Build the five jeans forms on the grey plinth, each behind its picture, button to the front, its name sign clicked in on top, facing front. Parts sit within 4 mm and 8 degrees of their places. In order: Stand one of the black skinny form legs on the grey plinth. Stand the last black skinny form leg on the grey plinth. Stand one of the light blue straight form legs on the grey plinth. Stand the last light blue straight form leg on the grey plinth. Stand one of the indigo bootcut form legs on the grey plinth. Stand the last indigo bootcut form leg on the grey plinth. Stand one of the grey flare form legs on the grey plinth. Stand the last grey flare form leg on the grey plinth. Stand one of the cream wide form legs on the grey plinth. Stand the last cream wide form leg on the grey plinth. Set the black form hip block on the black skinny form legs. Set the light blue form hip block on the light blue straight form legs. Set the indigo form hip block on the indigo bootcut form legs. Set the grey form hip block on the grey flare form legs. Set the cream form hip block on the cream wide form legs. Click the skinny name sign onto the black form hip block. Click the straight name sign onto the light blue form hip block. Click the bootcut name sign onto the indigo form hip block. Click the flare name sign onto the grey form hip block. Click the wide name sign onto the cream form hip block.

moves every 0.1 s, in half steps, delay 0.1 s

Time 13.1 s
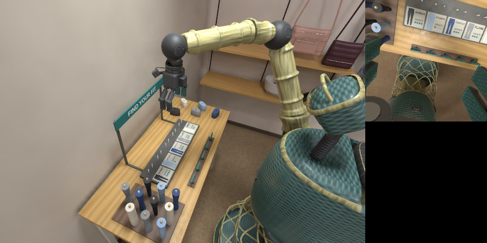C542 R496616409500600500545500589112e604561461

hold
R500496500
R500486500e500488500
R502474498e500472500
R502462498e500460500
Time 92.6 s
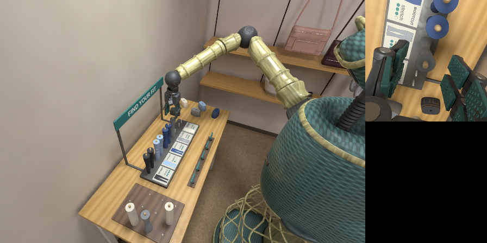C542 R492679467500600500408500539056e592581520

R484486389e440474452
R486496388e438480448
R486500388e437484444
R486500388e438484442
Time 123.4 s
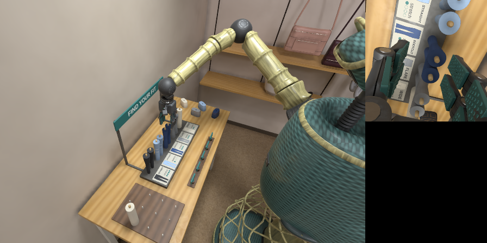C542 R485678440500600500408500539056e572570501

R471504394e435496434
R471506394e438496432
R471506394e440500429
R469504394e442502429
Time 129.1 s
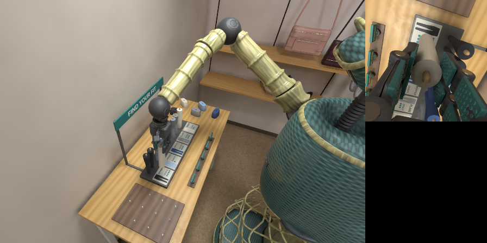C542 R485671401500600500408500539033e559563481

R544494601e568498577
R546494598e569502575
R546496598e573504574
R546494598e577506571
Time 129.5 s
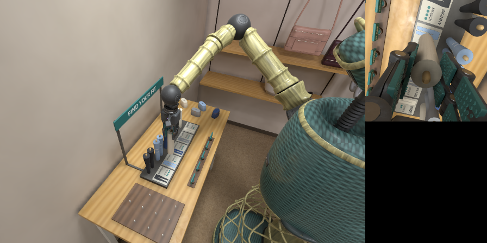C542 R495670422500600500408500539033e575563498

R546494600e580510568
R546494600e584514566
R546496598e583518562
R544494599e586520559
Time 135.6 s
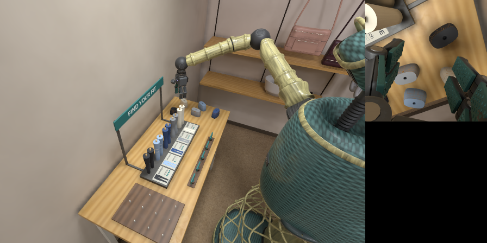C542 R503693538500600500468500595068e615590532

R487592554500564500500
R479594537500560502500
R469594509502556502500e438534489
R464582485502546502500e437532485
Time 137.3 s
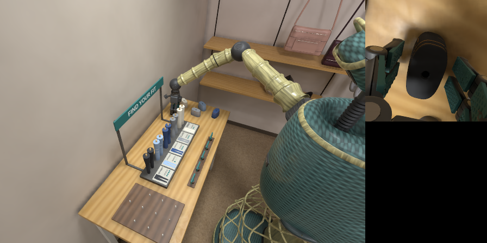C542 R494733542500600500526500597068e591606528

hold
R500498498
R500498498502500500460
R500498498502500500460
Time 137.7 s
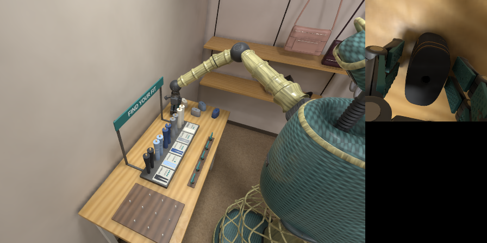C542 R494735542500600500526500597067e591606528

R500498498500500500460
R502500500500500500475
hold
R500500498
hold
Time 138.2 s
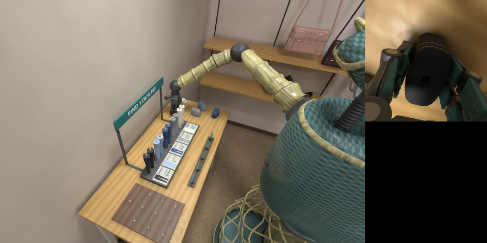C542 R494735542500600500526500597046e591606528

hold
R502474500e516494507
R506446499
R522420497
R541408493
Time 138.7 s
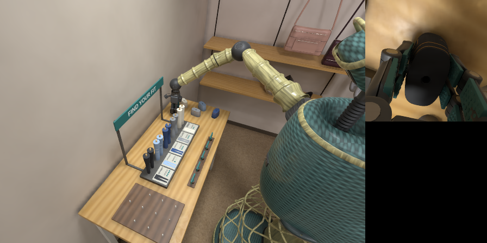C542 R495727542500600500526500597046e596601529

R555404488500502498500e580450518
R563408488498506498500
R563412486498510498500
R559410481500514498500
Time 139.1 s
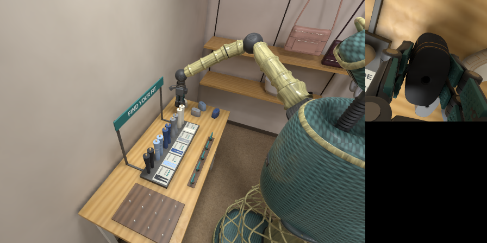C542 R507708540499600500529500596046e615590532

R553406472500518498500e577460504
R546404466500524498500e567464500
R537406455500530498500e554460492
R525412443500532498500e538456488
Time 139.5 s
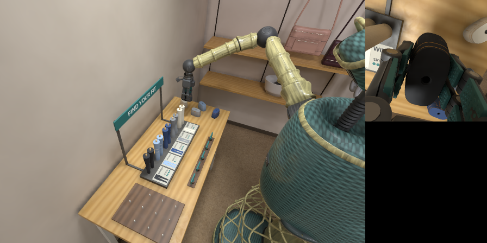C542 R518688534499600500543500590046e630581532

R507424429500534498500e512454481
R490440418500536498500e488450474
R479458412500536498500e467452470
R471474414498536498500
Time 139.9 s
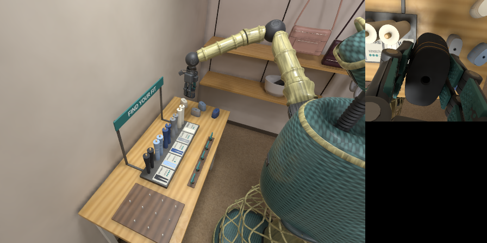C542 R518673518500600501565500576046e629571527

R468484419498536500500
R466492419498536500500e448462466
R464494420498534500500e443466465
R463496422500534500500e442466461
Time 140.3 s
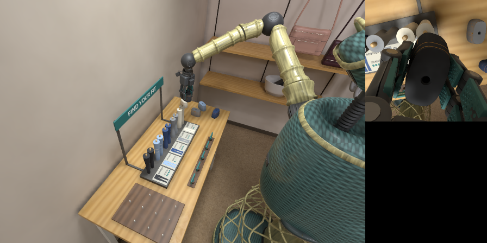C542 R512670503500600500581500559046e621564521

R463498422500536502500e442468457
R463500424500536502500e441470455
R463500422498536500500e441470454
R463500422498536500500e440472450
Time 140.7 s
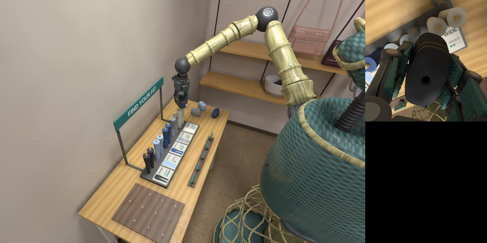C542 R503670485500600501595500532046e604555509

R460500421498534500500e439472446
R462500420500534500500e439474444
R461500416500536500500e438476440
R459500413498536502500e438478434
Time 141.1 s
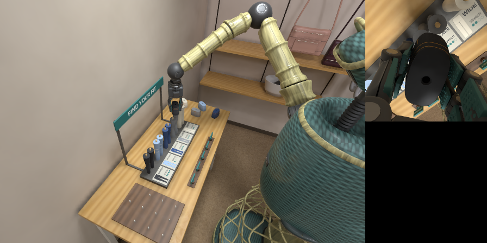C542 R494671468501600500600499506046e590549497

R453498408498534502500e437478428
R454500403500534500500e436482424
R454500402500532500500e436486422
R452502402500528502500e440490423
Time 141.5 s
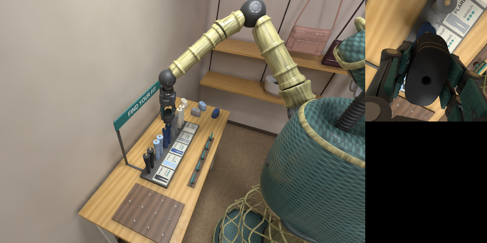C542 R484671448501600500598499480046e575545480

R454502402498524502500e442494422
R454502402498518500500e445500424
R454506402498514500500e445508428
R454514403500510500500e446514430
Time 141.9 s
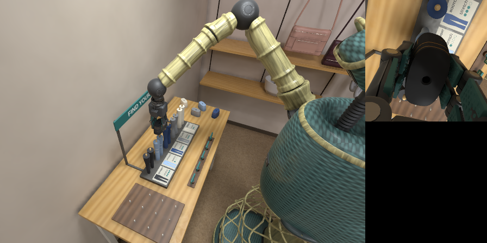C542 R475671429500600500594500465046e565544467

R458528409e445524434
R462540418e446530440
R473546440498500502500e456530456
R484540465e470522474
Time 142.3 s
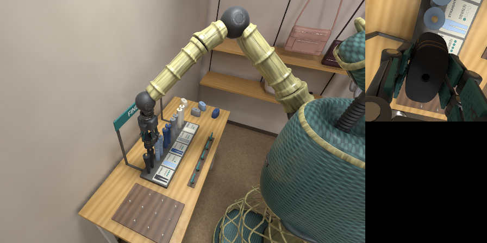C542 R464678408501600500592499461045e550551450

R495524487e486514491
R500506498
hold
hold
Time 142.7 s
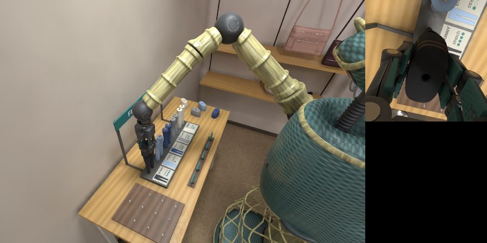C542 R463683405500600500592500461045e548553449

hold
hold
R500498502
hold
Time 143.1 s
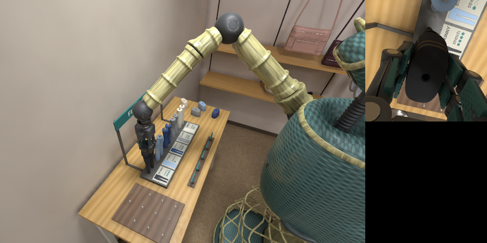C542 R463683405500600500592500461045e549553449

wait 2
R502498502
R503500503
R502508502
R502518500
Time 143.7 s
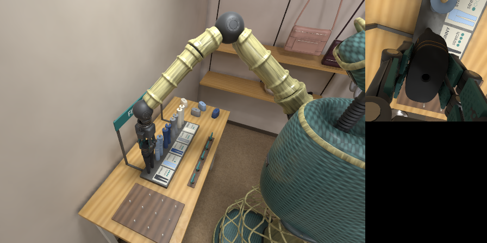C542 R463683406500600500592500461045e549553450

R500522498
R500518498
R500514500
R502508500
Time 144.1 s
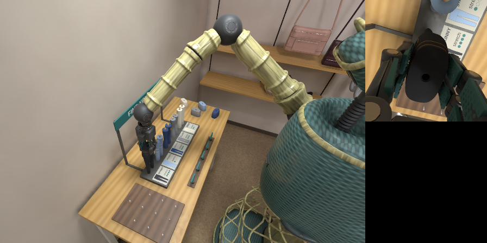C542 R463687406500600500592500461045e547554449

hold
R500502500
hold
R500502500
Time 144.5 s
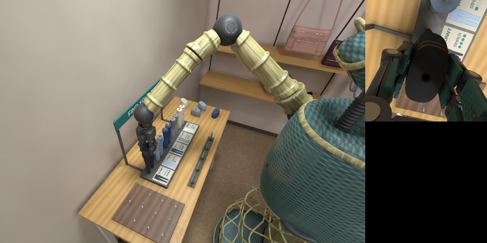C542 R463688406500600500592500461045e547555449

R500500500
hold
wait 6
R500500500500500500523
hold
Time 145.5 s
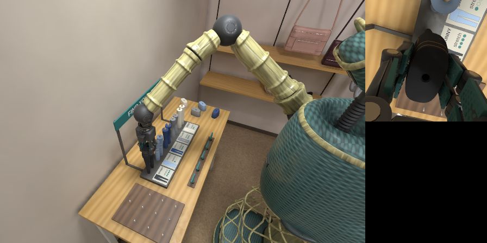C542 R463688406500600500592500461045e547555449

hold
hold
hold
R500484498
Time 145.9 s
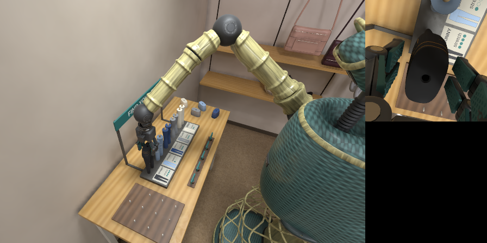C542 R463688406500600500592500461068e547555449

R502460500
R505430503e531468510
R508406508500498500500e541460518
R516406527500494500500e550458532
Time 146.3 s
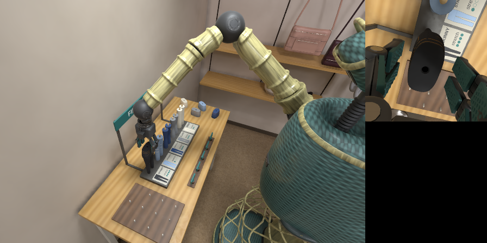C542 R464677406500600500592500461068e553548450

R530422553500492500500e558462549
R543450575500490500500e561472565
R550472589500486498500e561482575
R555490594500484498500e558490578
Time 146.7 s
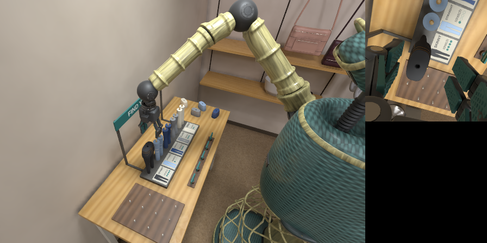C542 R469663416499600500594501466068e563542459

R555500594502484498500e558496578
R553504595502484500500e559500575
R554508597500484500500e561504573
R555508594500484500500e560508571
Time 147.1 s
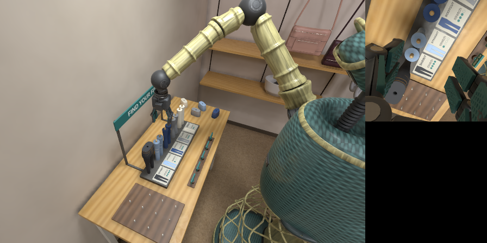C542 R483662439499600500598501479068e580541480

R556510596502484498500e562512570
R555512594502484498500e562516568
R553514593502484500500e563518566
R553518593502484500500e563522564
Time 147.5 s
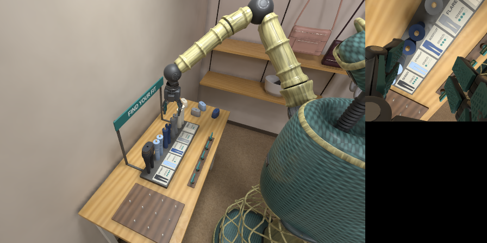C542 R495665459500600500600500492068e594544495

R553522593502484498500e562526560
R553526593502484498500e562528558
R552532591500484500500e561532556
R552536589500484500500e560534552
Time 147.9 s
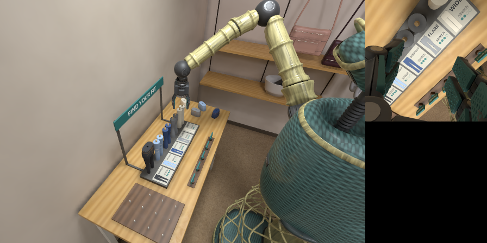C542 R507670480500600500600500504068e609551508

R552538587502484500500e558538549
R549542585502486500500e555540547
R547546586502486500500e553542546
R547548586502484500500e552544542
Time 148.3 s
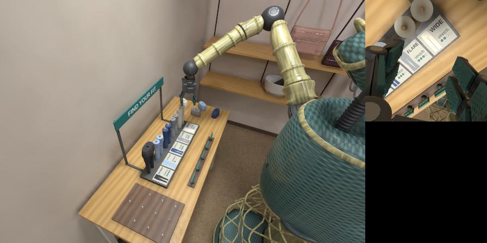C542 R519679499500600499599501516068e622560519

R549548585502484500500e552546540
R549550584502484500500e551548536
R548552582502484500500e550548534
R548554582502484500500e546550531
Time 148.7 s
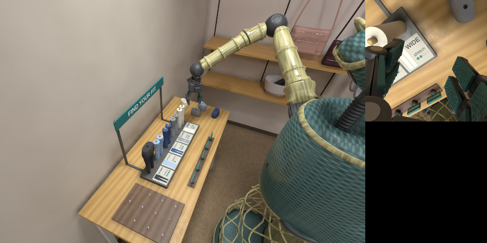C542 R529690517499600500596501528068e634571527

R546554582502484500500e545550529
R546554582502484500500e542550526
R546554582502484500500e542550524
R545554582502484500500e540552522
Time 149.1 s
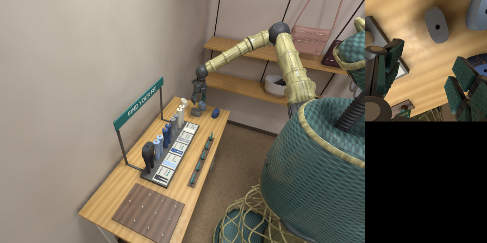C542 R539701533500600500593501538068e642580532

R542554581502486500500e533552519
R538556582502488500500e526550517
R530558581500490500500e511546514
R520552571e496536511
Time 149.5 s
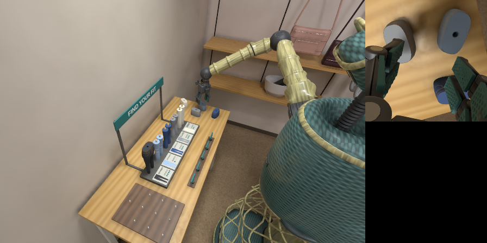C542 R549715553500600499587501549068e650594537

R508540554502498500500e485524507
R501524531e487516505
hold
R497496497
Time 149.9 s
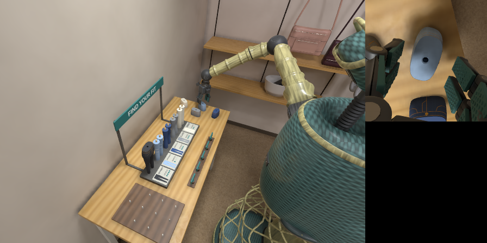C542 R551723564500600499587500550068e648598538

hold
hold
hold
hold
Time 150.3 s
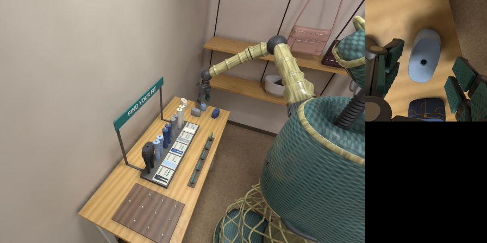C542 R551722564500600500586500550068e648597538

R498498492
R498498490
hold
hold
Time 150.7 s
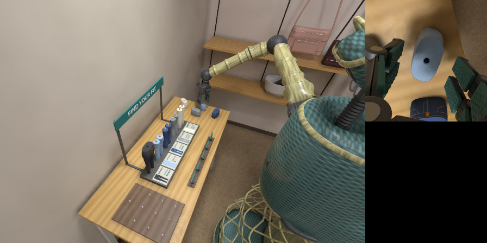C542 R551722562500600500587500550068e647596538

hold
hold
R501516504
R501534504500498500500
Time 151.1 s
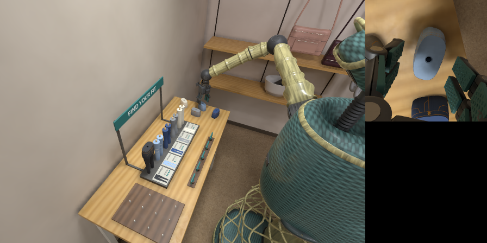C542 R550722562500600500587500550068e647597538

R500546502
R500546500e482518504
R500538498e486516503
R501526496e488514503
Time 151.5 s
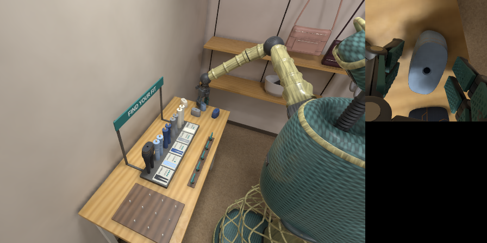C542 R551732563500600500586500551068e642601539

R499510494
hold
R499498496
R499498496500500500460
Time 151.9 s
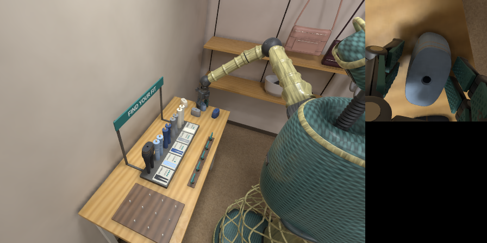C542 R551735563500600500586500551068e642601539

R500498498500500500460
R500498498500500500460
R502500498500500500477
hold
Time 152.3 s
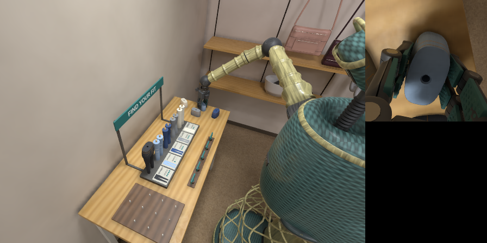C542 R550734562500600500586500551046e642601539

hold
R500500502
hold
hold
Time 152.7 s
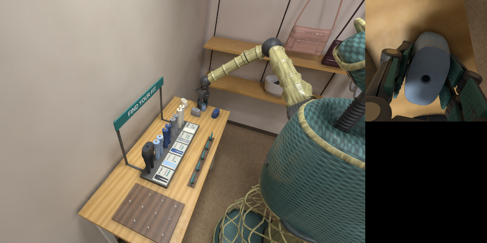C542 R550734562500600500586500551046e642602539

hold
hold
R500472498
R499444494500502500500
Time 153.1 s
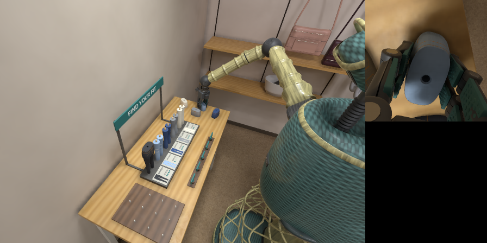C542 R551733563500600500586500551046e643601539

R490414484500504500500e531468493
R485402468500508500500e527462490
R473402451500514500500e509452486
R465412432500518498500e490448484
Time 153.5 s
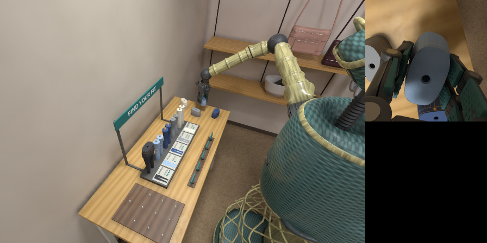C542 R548714557499600500589501545046e648592537

R456420420500518498500e476448483
R453428414500518498500e469450480
R452436410500520500500e465454479
R450440411500520500500e463456479
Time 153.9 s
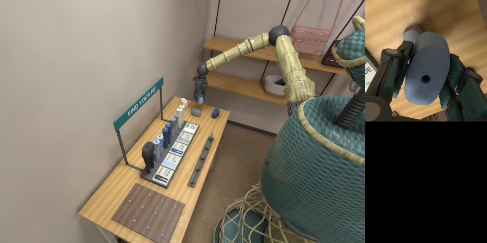C542 R538699541500600500595500532046e641579532

R452444410498518500500e460456478
R452448412498518500500e460458474
R453450416498520500500e457460472
R452452418498520500500e454458469
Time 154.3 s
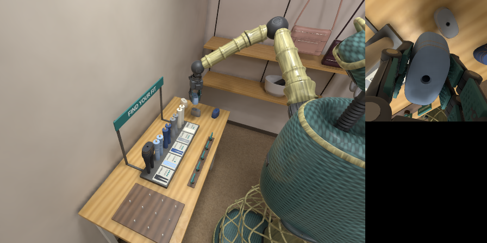C542 R527687521500600501598499518046e631568525

R454456418498518500500e449456464
R451460415498518500500e446456460
R447460407498518502500e442456457
R448466401500518500500e437460454
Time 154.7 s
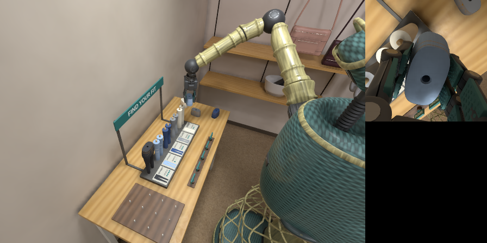C542 R516678503500600500600500504046e618558517

R448474401500520500500e432464449
R446484403498520500500e429468448
R444490404498518500500e427472446
R446496403498518500500e426478442
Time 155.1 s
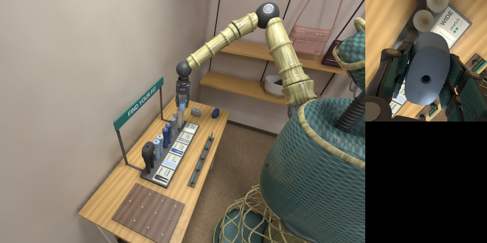C542 R504674482501600500599499490046e602551505

R446500401500518502500e425480438
R446502401500518502500e425484437
R446504403498520502500e426488434
R444506404498520500500e428494434
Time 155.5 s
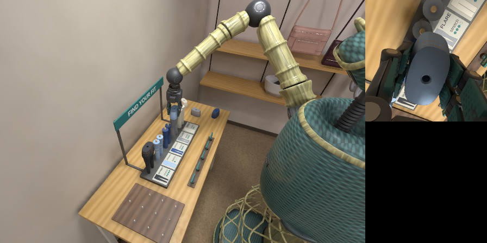C542 R493674464500600501597500478046e589547495

R444508404500518500500e427496430
R446512403500518500500e429500429
R449518405498514502500e432506431
R452524412498510502500e435514436
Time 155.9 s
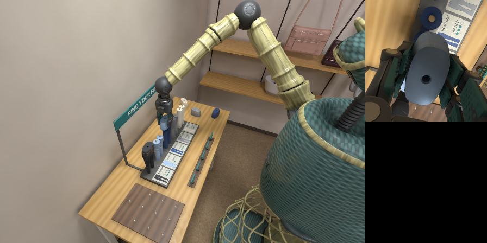C542 R480678441501600500593499463046e569547476

R460526431e446516450
R473526453500502500500e460518466
R485514477
R497506495
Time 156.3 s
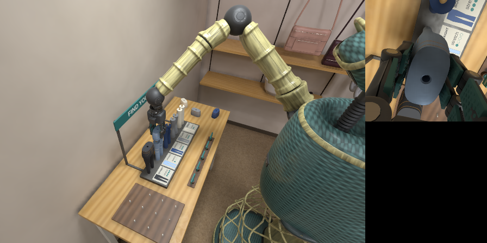C542 R473683429501600500592499461046e560550467

R500498502498500502500
hold
hold
hold
